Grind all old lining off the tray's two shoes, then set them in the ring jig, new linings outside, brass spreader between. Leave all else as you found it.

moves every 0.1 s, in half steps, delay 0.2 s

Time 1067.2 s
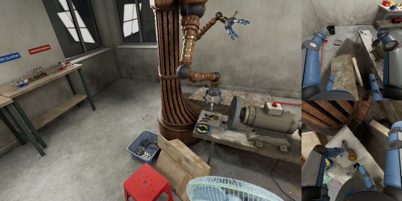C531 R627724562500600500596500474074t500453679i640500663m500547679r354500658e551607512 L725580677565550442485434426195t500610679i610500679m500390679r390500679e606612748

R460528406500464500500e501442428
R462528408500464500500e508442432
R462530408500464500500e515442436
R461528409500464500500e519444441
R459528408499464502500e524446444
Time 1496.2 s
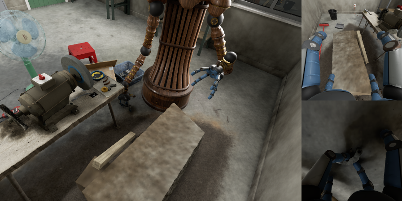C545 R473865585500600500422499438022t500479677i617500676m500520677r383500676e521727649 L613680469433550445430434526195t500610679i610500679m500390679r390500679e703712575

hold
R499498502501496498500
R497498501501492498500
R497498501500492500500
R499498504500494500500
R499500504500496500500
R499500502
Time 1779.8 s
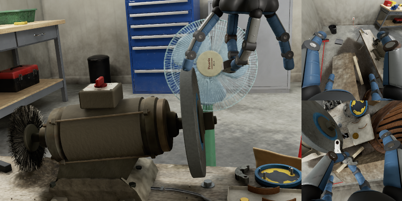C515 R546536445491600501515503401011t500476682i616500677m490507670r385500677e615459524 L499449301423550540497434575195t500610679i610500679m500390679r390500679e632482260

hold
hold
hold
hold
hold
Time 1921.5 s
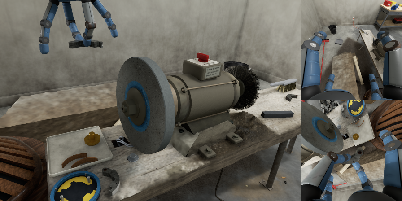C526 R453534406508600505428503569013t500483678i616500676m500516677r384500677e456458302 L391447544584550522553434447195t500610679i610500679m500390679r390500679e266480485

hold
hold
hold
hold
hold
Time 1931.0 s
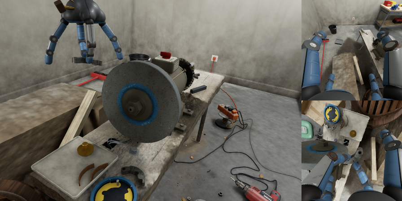C527 R448542408505599488449512585013t500483678i616500676m500515677r384500677e488475324 L320445471559550564573434484195t500610679i610500679m500390679r390500679e247478353

hold
hold
hold
hold
hold
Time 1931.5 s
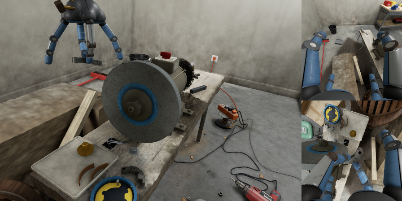C527 R448542408505599488448512585013t500483678i616500676m500515677r384500677e488475324 L320445471559550564573434484195t500610679i610500679m500390679r390500679e247478353

hold
R502504501
R519518499501502498500
R537532495502504496500
R545538493504506497500
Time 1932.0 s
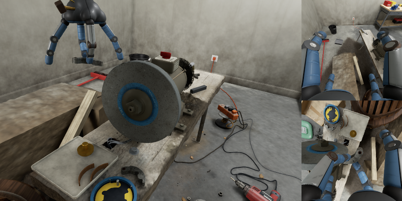C527 R450543407505599489449512585013t500483678i616500676m500515677r384500677e489474323 L320445471559550564573434484195t500610679i610500679m500390679r390500679e247478353

R541536493504504497500
R531528497
R522518498
R511510501
hold
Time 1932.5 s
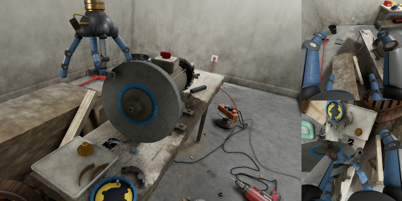C527 R460552406506599491451511587013t500483678i616500676m500515677r384500677e491472317 L320445471559550564573434484195t500610679i610500679m500390679r390500679e247478353

hold
R497500501
R497500501
hold
hold
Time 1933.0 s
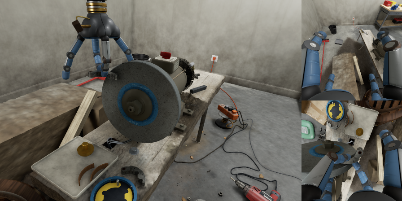C527 R460552406507599491451511587013t500483678i616500676m500515677r384500677e491472317 L320445471559550564573434484195t500610679i610500679m500390679r390500679e247478353

hold
hold
hold
Rt500517490m498475483
hold
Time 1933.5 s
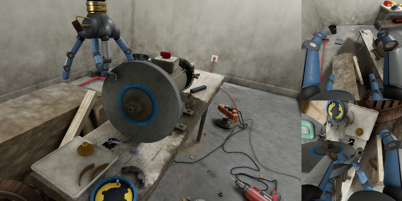C527 R460552406507599491451511587013t500483678i616500676m500515677r384500677e491472317 L320445471559550564573434484195t500610679i610500679m500390679r390500679e247478353

hold
hold
hold
hold
hold
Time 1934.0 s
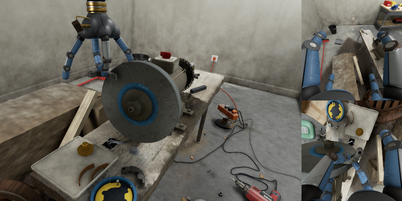C527 R460552406507599491451511587013t500483678i616500676m500515677r384500677e491472317 L320445471559550564573434484195t500610679i610500679m500390679r390500679e247478353

hold
hold
hold
hold
R501502507
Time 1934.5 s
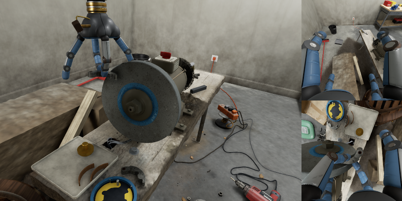C527 R460552406507599491451511587013t500483678i616500676m500515677r384500677e491472317 L320445471559550564573434484195t500610679i610500679m500390679r390500679e247478353

R502502513
R502502513
R503502511
hold
R502500505501502498500m501477485
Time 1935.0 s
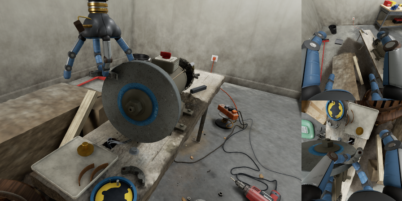C527 R461552407506599490451512587012t500482678i616500676m499514676r384500677e491472319 L320445471559550564573434484195t500610679i610500679m500390679r390500679e247478353

Rt500520488m504482489
hold
R498502504
hold
Rt500521487m505483489
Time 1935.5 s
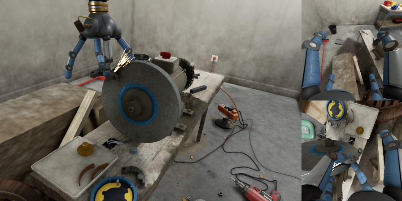C527 R461552408507599491452511587011t500480679i616500677m497511675r384500677e491473319 L320445471559550564573434484195t500610679i610500679m500390679r390500679e247478353

hold
R501502503497498501500
hold
R498500504497500501500m506484490e510492499
R498500504
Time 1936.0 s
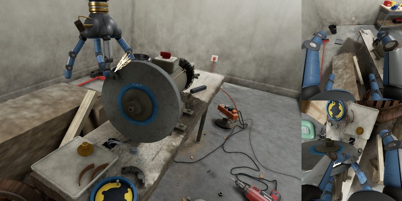C527 R461552408507599489452512587011t500480679i616500677m497512675r384500677e491473319 L320445471559550564573434484195t500610679i610500679m500390679r390500679e247478353

hold
hold
Rt499522486m506485491
hold
hold
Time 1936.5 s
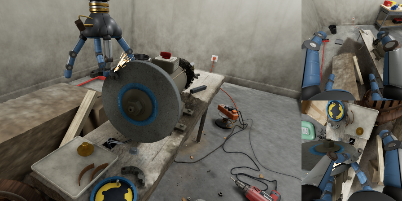C527 R461552408506599489452513587011t500480679i616500677m498512675r384500677e491472320 L320445471559550564573434484195t500610679i610500679m500390679r390500679e247478353

hold
R500502504
hold
R499502506t499522486m507486492
Rt499522486
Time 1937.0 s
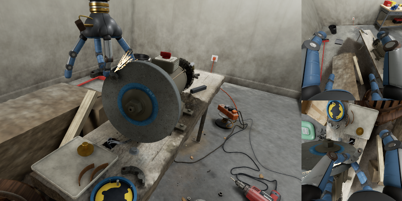C527 R461552408506599489452513587011t500480679i616500677m498512675r384500677e491472320 L320445471559550564573434484195t500610679i610500679m500390679r390500679e247478353

Rt499523485
Rt499523485m508486492
Rt499523485
Rt499523485
Rt499523485
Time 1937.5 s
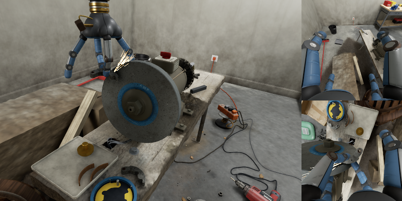C527 R461552408506599488452513587012t500480679i616500677m498512675r384500677e491472320 L320445471559550564573434484195t500610679i610500679m500390679r390500679e247478353

Rt499523485
Rt498523485m508487492
R499500506499498502500t498523485
Rt498523485
Rt498523485m508487493
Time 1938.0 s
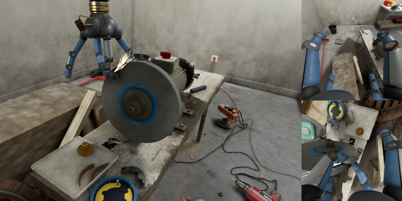C527 R461552408506599488452513587012t500481679i616500677m498512675r384500677e491472321 L320445471559550564573434484195t500610679i610500679m500390679r390500679e247478353

R500502504500500500500t498523485
Rt498523484m509487493
Rt498523485
R499502506500498500500t498523485
Rt498523485
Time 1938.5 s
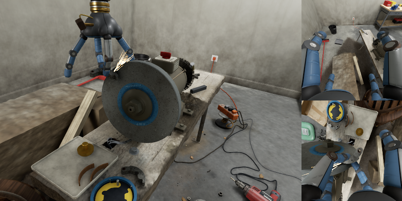C527 R461552408505599487452514587011t500481679i616500677m499512675r384500677e491472321 L320445471559550564573434484195t500610679i610500679m500390679r390500679e247478353

Rt498523485m508487493
R498504499503500499500t498523484
R494502490506500497500t498524484
R485494490506498497500t498523484
R477486496t498522485m502485491
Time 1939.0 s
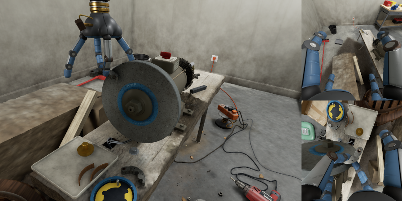C527 R461552407507599489452512587011t500482678i616500677m503514676r384500677e491472319 L320445471559550564573434484195t500610679i610500679m500390679r390500679e247478353

R480488503t498519487m496482489
Rt498514491m489477486
Rt499512493m488475485
R499500502
hold
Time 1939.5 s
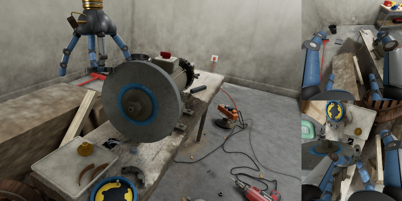C527 R458550407507599491452511587008t500489674i616500677m508517678r384500677e491472319 L320445471559550564573434484195t500610679i610500679m500390679r390500679e247478353

hold
Rm493474484
hold
Rm492474484
hold
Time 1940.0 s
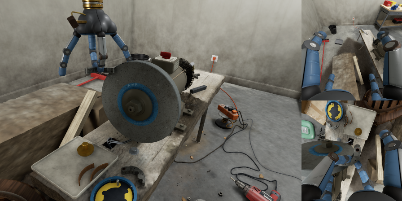C527 R458550406507599491452511587008t500488675i616500677m506517678r384500677e491472318 L320445471559550564573434484195t500610679i610500679m500390679r390500679e247478353

hold
R484468496t500513492m491474483
R470436488500496500500
R468434476504472502500
R471452461506448506500t501514491m497474483e564444466
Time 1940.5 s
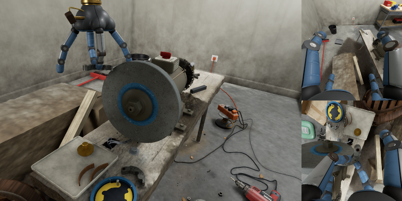C527 R455543405507599491451511586008t500488675i616500677m501516678r384500677e491472318 L320445471559550564573434484195t500610679i610500679m500390679r390500679e247478353

R476468453509432505500e578424461
R478476449510426503500e579414459
R479480447510424503500e552432442
R481482451509430500500e515464417 L496504503
R488488473506458501500e498484433
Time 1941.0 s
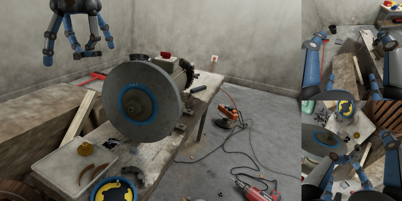C527 R448533393506600505409503542008t500488675i616500677m500515678r384500677e507456310 L320445471559550564573434484195t500610679i610500679m500390679r390500679e247478353

R493496492502486501500e499490468
Rt501513492m499474482e503492486
hold
hold
hold
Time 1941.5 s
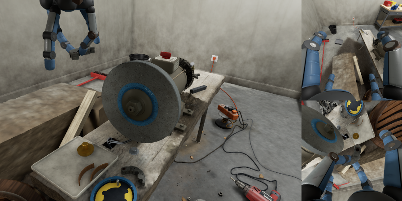C527 R447531389504600509403502524008t500487676i616500677m500515678r384500677e506455303 L320445471559550564573434484195t500610679i610500679m500390679r390500679e247478353

hold
hold
hold
hold
Rm499473481
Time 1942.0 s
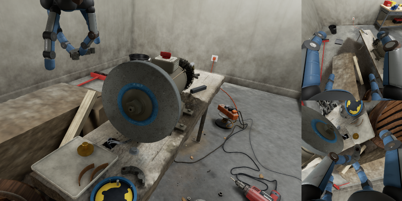C527 R447531389504600509403502525008t500487676i616500677m500515678r384500677e506455303 L320445471559550564573434484195t500610679i610500679m500390679r390500679e247478353

hold
hold
hold
hold
hold
